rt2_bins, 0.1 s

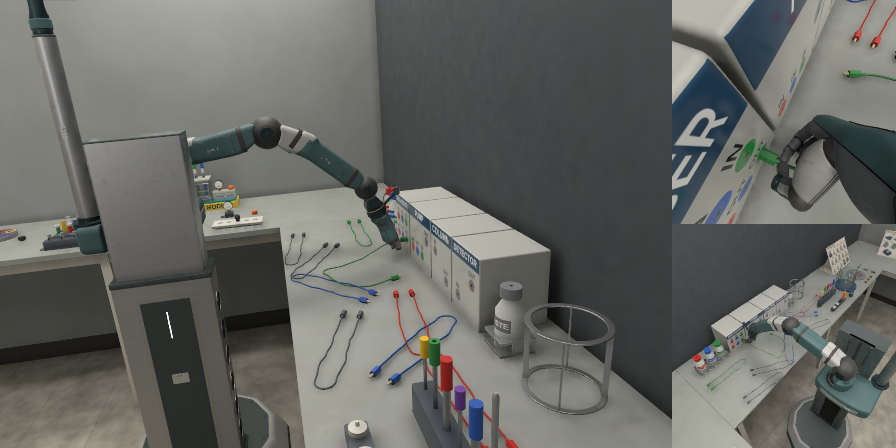R 88 -728 36, 58 -45 -68, -76 1 -65, 0, tips 17 38 106, 19 51 108, 7 45 63. Base. Camera -1367 -331 588, 95 -12 -30, -15 -98 -8

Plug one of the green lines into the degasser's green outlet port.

0 128 133 127 128 128 128 255 128 128 128 128 128 128 128 128 128 128 128 128
